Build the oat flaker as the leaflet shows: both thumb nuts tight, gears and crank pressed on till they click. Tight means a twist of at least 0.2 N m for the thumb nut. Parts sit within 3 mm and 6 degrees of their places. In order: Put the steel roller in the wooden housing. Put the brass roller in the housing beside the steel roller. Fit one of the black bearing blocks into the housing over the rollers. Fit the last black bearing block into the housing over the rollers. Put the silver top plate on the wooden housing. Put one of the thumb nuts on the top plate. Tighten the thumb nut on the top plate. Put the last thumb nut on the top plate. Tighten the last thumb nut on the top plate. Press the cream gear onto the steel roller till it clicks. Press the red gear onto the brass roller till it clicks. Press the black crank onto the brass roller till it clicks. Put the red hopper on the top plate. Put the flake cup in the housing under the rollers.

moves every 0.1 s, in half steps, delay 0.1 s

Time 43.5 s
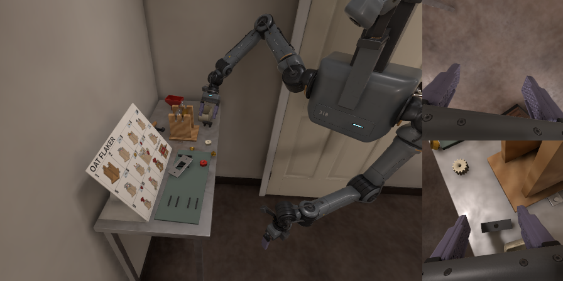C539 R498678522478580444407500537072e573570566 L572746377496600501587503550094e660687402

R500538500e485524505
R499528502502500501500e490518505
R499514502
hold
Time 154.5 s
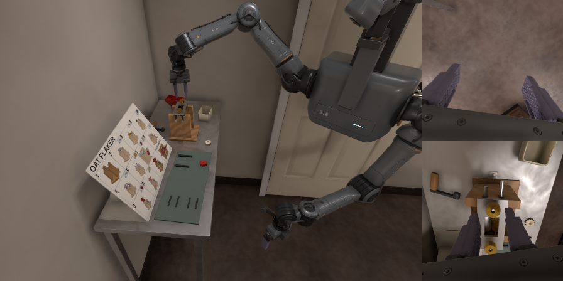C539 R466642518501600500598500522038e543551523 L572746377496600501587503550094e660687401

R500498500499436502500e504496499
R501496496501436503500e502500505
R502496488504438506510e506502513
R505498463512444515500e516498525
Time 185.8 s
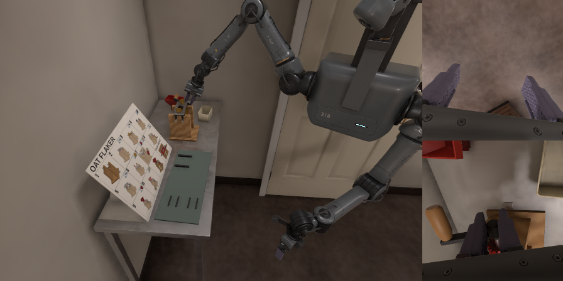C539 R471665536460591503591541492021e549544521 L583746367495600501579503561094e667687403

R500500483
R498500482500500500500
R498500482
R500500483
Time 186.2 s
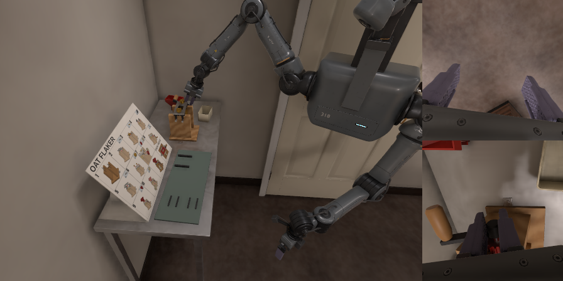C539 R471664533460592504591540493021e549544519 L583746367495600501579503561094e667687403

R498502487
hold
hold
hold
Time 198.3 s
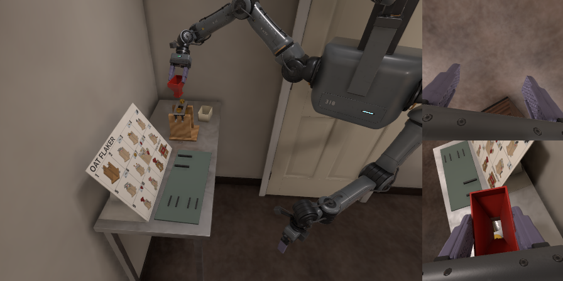C539 R463620510484573434403500523058e539541526 L583731367495600501579503561094e667672403

R508534479500482500500
R503526492
R500518500
R499512502
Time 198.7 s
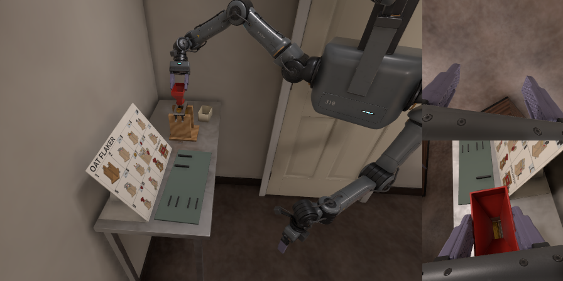C539 R465627505495573432400500508058e535547526 L583731367495600501579503561094e667672403

R500506500
hold
hold
hold
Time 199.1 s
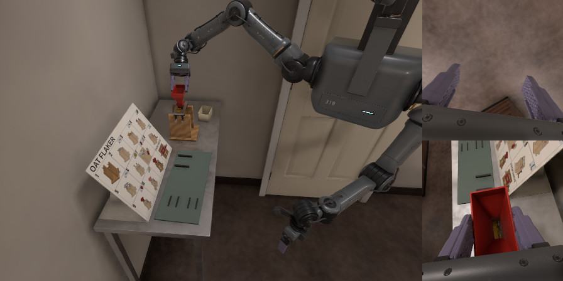C539 R465629505495573432400500508058e534547526 L583731367495600501579503561094e667672403

R498510499
R499522502499500502500
R500528500
R500526500
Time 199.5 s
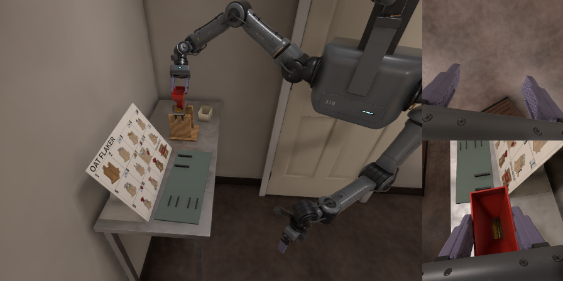C539 R465632505494573432400500508058e534548526 L583731367495600501579503561094e667672403

R500514500
hold
hold
R500502500500500500513
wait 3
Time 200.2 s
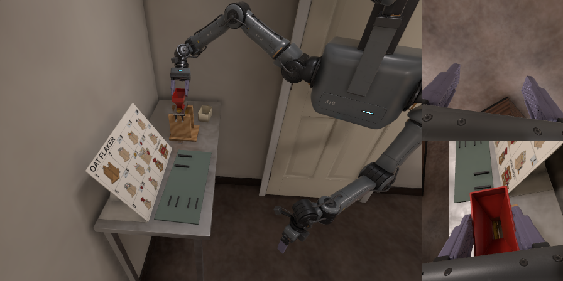C539 R465635505494573431400500508058e533549526 L583731367495600501579503561094e667672403

hold
hold
R499498502
R500490511
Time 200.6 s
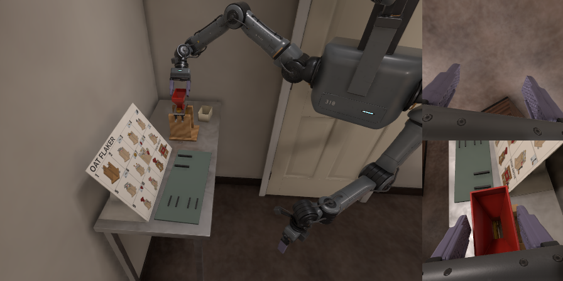C539 R465635505494573431400500508071e532550526 L583731367495600501579503561094e667672403

R503478522500500500461
R503462539
R505452555501502498500e532500546
R511452564504514489500e539492544
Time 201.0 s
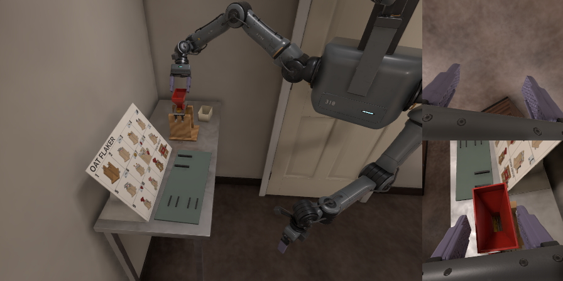C539 R465630510494573431400499508067e535549529 L583731367495600501579503561094e667672403

R517458564506528477500
R519466547508540467500
R520472533509546463500
R521478529511546464500
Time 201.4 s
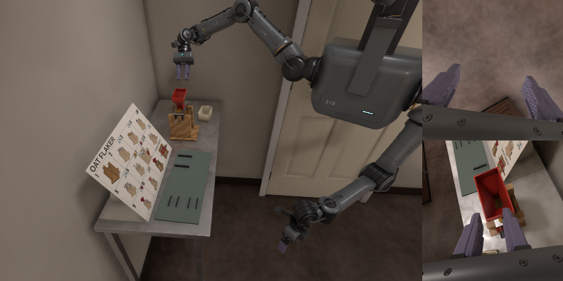C539 R469621523493576436405514527032e543546536 L583731367495600501579503561094e667672404

R520480526511548464500
R520484526509548465500e519470483
R522486527510548465500
R520490526510550467500
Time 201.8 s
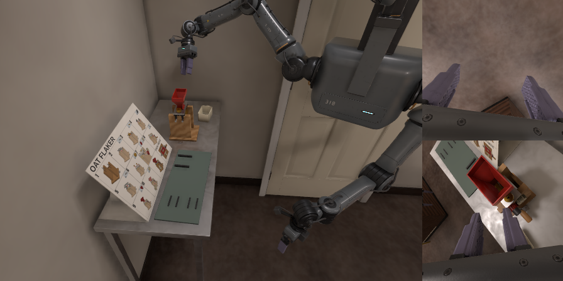C539 R473616529493583444428535560032e548538533 L583731367495600501579503561094e667672404

R520492526509552469500
R522496527511552470500
R521500529510552472500
R520502526510552474500
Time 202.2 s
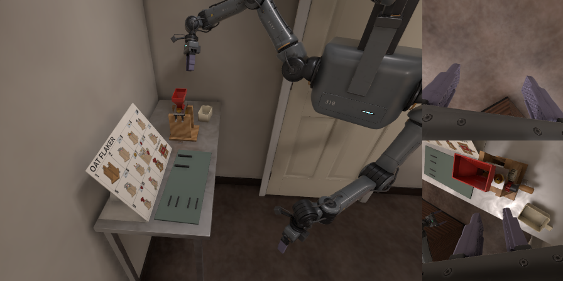C539 R478615535494588454467542585032e553532529 L583731367495600501579503561094e667672403

R520502526511554474500
R519500528511554474500
R521500529511554476500e498486471
R522502527510556478500e479490458
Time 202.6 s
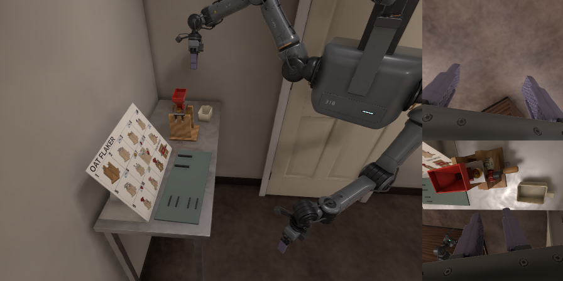C539 R482615541495593463513537592032e555527525 L583731367495600501579503561094e667672403

R520502526511556481500e470496453
R520506526511556481500e470500455
R522514527511558483500e472502460
R521530529512558485500e477504468
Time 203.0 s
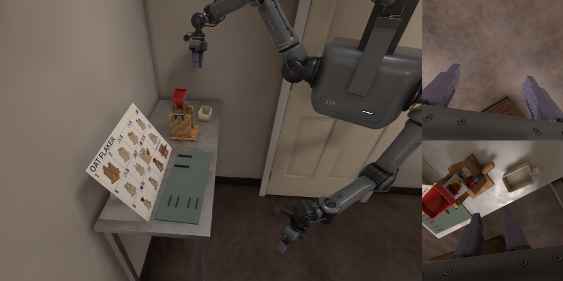C539 R487616547496596473555525580032e550526515 L583731367495600501579503561094e667672403

R520546526512558485500e481506476
R519558524510554489500e478510484
R517566523510548491500e474514489
R516570521509542493500e472518494
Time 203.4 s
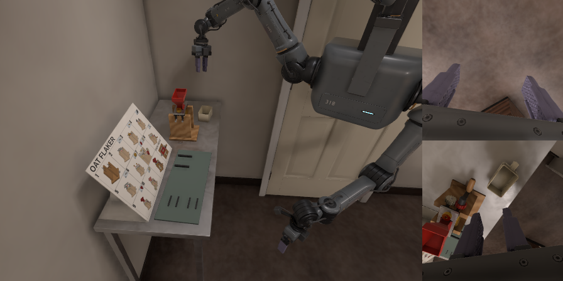C539 R492625553496598483586512550032e545527510 L583731367495600501579503561094e667672404

R513568517508536495500e475520499
R512564515506530496500e476522502
R510564512506528496500
R510564512506528496500
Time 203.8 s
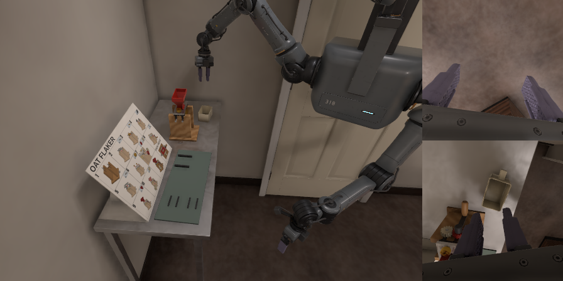C539 R495640557497599489597506523032e540532510 L583731367495600501579503561094e667672403

R510562512507526498500
R510562512507526498500
R509562512506526496500
R508562513506526496500
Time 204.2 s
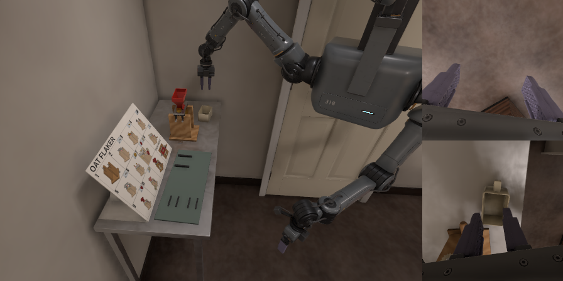C539 R497654560498600494600502503032e535537512 L583731367495600501579503561094e667672403

R509562512505526498500
R509560510505522498500
R507556509504518499500e481534512
R504544506504512499500
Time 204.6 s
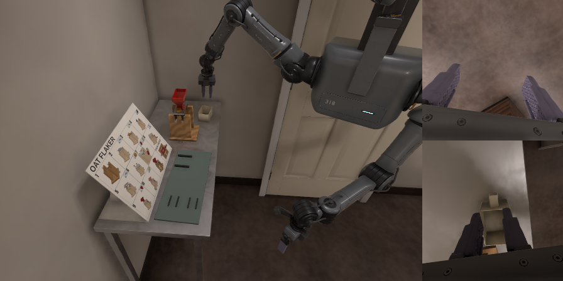C539 R499668563500600498599500484032e531544517 L583731367495600501579503561094e667672403

R503530503503506499500
R500518500
R500512500
hold
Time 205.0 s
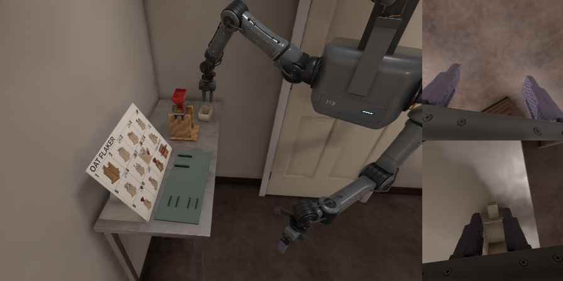C539 R500675563500600500598500478032e529549518 L583731367495600501579503561094e667672403

hold
hold
hold
R500510500
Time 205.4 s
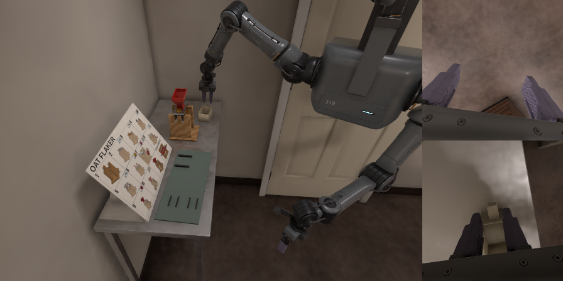C539 R500676563500600500598500478032e529550518 L583731367495600501579503561094e667672403

R500522500500502500500
R500534500
R501542498499502502500
R501538498
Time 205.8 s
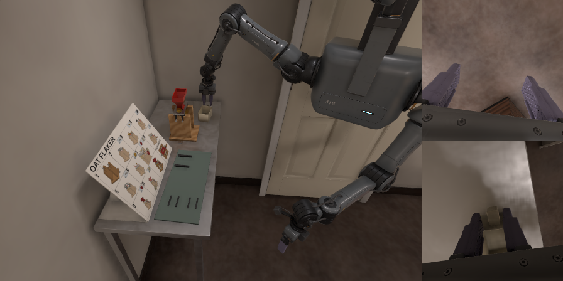C539 R499682563500600500597500477032e528553520 L583731367495600501579503561094e667672403

R500526500
R500512500
hold
hold
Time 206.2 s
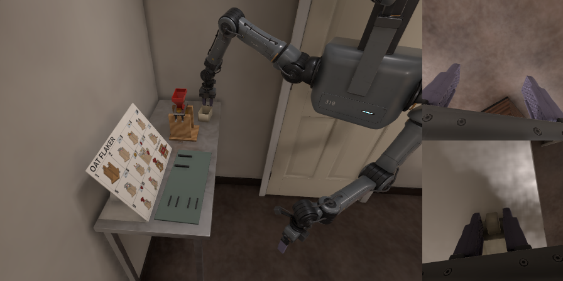C539 R500687563499600500597501477032e527557522 L583731367495600501579503561094e667672403

R500500500500500500478
hold
hold
hold
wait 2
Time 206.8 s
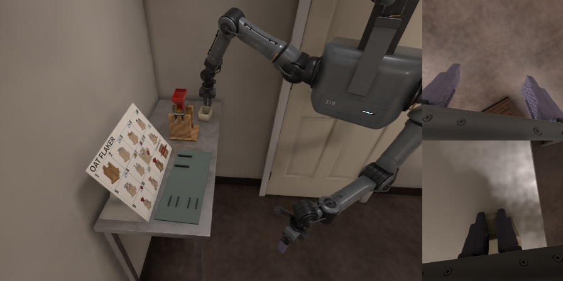C539 R500687563499600500597500477017e527557522 L583731367495600501579503561094e667672403

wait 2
R502486501501502498500
R506472500501504496500
R522458493498514489500
R542452483497528478500
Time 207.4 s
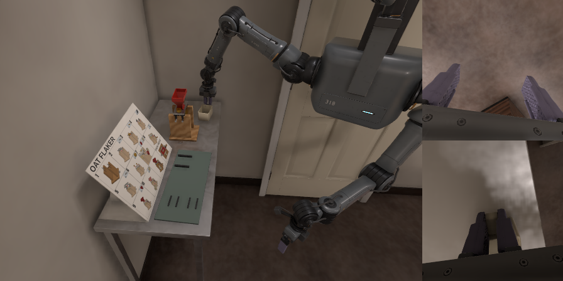C539 R500684563501600500597499475017e527554521 L583731367495600501579503561094e667672403

R556454476498538470500e509468476
R561460467498544465500e508474479
R558464457498546465500e509476486
R553464447500548466500e513476488
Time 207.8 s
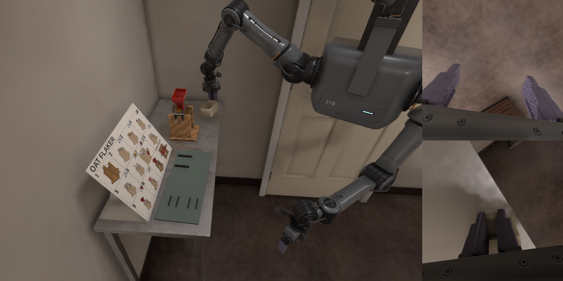C539 R511674558520598496585480451017e529547517 L583731367495600501579503561094e667672403

R545468435505550470500e515476488
R536472424508552471500e517474489
R521478412511552476500e517474489
R511484404515550482500
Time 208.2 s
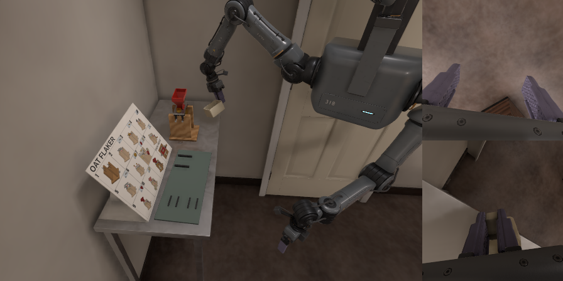C539 R521667544539591488554466423017e533541514 L583731367495600501579503561094e667672404

R500494400519546490500
R490506399522542499500
R482520404526540511500
R475532412528538523500e519494530
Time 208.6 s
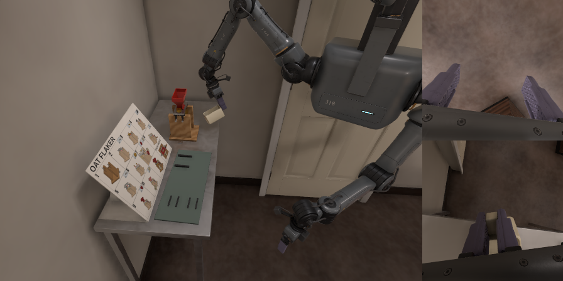C539 R522665523541590486520476405017e537536512 L583731367495600501579503561094e667672404

R470544425526534535500e518510562
R470550442521528542500e509528569
R473548463515520540500e497538554
R474542478509512533500e488536532
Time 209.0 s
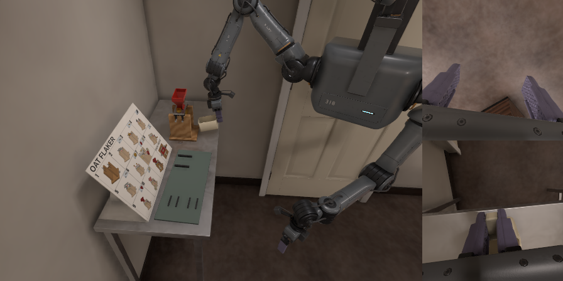C539 R516675506516599496498496400017e540538522 L583731367495600501579503561094e667672403

R476530489503506520500
R480520497501502509500
R485512501
R491506501
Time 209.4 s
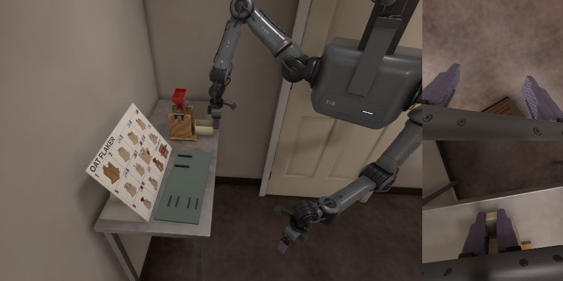C539 R511682503500600500492500400017e537545526 L583731367495600501579503561094e667672403

R496502501
hold
hold
R489500502
